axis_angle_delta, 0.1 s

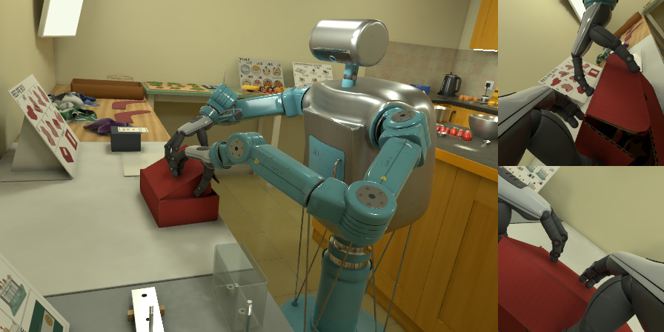R 558 -76 119, 10 24 -97, 97 19 14, 86, tips 15 -4 124, 21 97 126, 4 96 125. L 582 40 106, 24 -34 -91, -52 74 -42, 61, tips 14 -8 124, 21 -86 125, 4 -83 125. Base. Camera 784 923 458, -36 -88 -31, -93 35 10

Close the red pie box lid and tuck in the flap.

right position: 0.5 0.0 -0.5; rotation: 0.18 -0.97 0.19 5.5; gripper: 7.4; thumb: 0.0 0.8 0.1; index: 0.0 -0.5 0.1; middle: 0.0 -0.2 0.0
left rotation: -0.12 0.48 0.87 0.2; gripper: 5.8; thumb: 0.1 -0.3 0.0; index: 0.0 0.2 0.0; middle: 0.0 0.1 0.0
base: 0.0 0.0 0.0
